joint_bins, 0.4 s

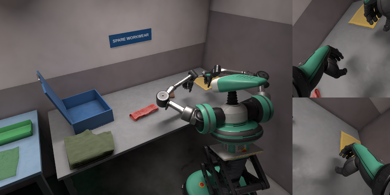R joints 132 37 -91 104 -107 86 -107, 596 -76 131, 1 0 -100, 100 -9 1, 43, tips 15 18 124, 21 76 125, 4 76 125, -12 77 121, -28 78 109. L joints 126 49 -82 114 75 -85 60, 562 113 132, 0 0 -100, -100 10 0, 36, tips 15 -21 124, 21 -72 126, 4 -72 125, -12 -73 122, -28 -75 109. Torso joints 90. Base. Camera -775 738 1003, 82 -15 -55, -21 -98 -4

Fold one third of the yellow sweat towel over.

126 108 119 97 117 143 158 116 128 128 128 128 128 128 128 128 128 128 128 128 128 128 128 128 128 128 128 128 128 128 97 128 128 128 128 128 128 128 128 128 128 128 128 128 128 128 128 128 128 128
